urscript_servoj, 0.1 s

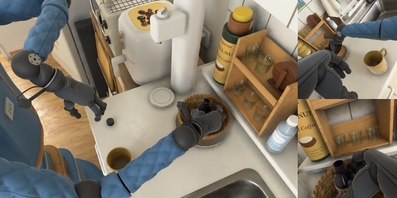R joints 47 23 -26 66 53 -41 43, 724 -207 937, 27 73 -63, 94 -34 0, 58, tips 17 9 124, 27 84 125, 6 84 125, -13 41 64. L joints 99 -5 -88 113 -122 92 -88, 342 -146 1062, 0 0 -100, -90 43 0, 42, tips 16 -17 123, 26 -76 124, 6 -76 124, -13 -40 66. Torso joints 384. Camera 378 -612 1673, 20 58 -79, 92 -38 -5
servoj([0.8214, 0.4074, -0.4566, 1.1433, 0.9270, -0.7203, 0.7457]) # right
rq_move(101) # right
set_thumb([0.017, 0.009, 0.124]) # right
set_index([0.027, 0.084, 0.125]) # right
set_middle([0.006, 0.084, 0.125]) # right
set_ring([-0.013, 0.041, 0.064]) # right
servoj([1.7335, -0.0950, -1.5315, 1.9667, -2.1248, 1.6010, -1.5276]) # left
rq_move(143) # left
set_thumb([0.016, -0.017, 0.123]) # left
set_index([0.026, -0.076, 0.124]) # left
set_middle([0.006, -0.076, 0.124]) # left
set_ring([-0.013, -0.040, 0.066]) # left
set_torso([0.384])

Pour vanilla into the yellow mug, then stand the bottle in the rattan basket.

rq_move(102) # right
set_ring([-0.013, 0.040, 0.067]) # right
set_thumb([0.017, -0.017, 0.123]) # left
